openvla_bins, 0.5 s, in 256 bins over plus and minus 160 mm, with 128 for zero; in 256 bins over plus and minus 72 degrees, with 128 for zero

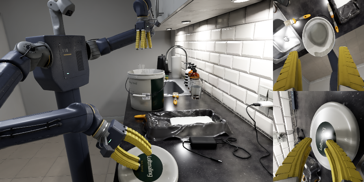R 23 217 563, 81 57 15, -59 77 23, 43. L 47 -253 1036, 6 96 27, -40 27 -87, 110. Camera 409, -6 -96 -27

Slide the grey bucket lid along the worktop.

90 124 127 128 128 127 99 128 128 128 128 128 128 254
